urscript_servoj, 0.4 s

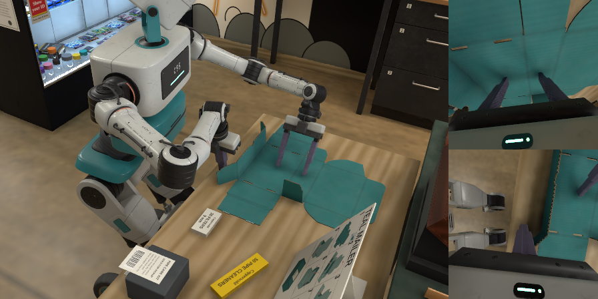R joints 86 33 -97 129 -103 71 17, 314 -27 31, 5 26 -97, 99 -16 1, 0. L joints 59 26 -54 74 85 -86 -61, 528 71 19, -8 -51 -86, 99 -16 0, 83. Torso joints 236. Base. Camera 647 -1099 939, -24 77 -60, 95 32 4
servoj([1.4980, 0.5693, -1.6918, 2.2548, -1.8017, 1.2358, 0.3005]) # right
rq_move(255) # right
servoj([1.0332, 0.4565, -0.9422, 1.2977, 1.4790, -1.5029, -1.0722]) # left
rq_move(89) # left
set_torso([0.236])
set_base([0.000, 0.000, 0.0000])

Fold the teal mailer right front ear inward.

servoj([1.4984, 0.6558, -1.6933, 2.2761, -1.7861, 1.2267, 0.2315]) # right
rq_move(175) # right
servoj([1.0173, 0.4542, -0.9549, 1.2926, 1.4612, -1.4878, -1.0800]) # left
rq_move(88) # left
set_torso([0.235])
set_base([0.000, 0.000, 0.0002])
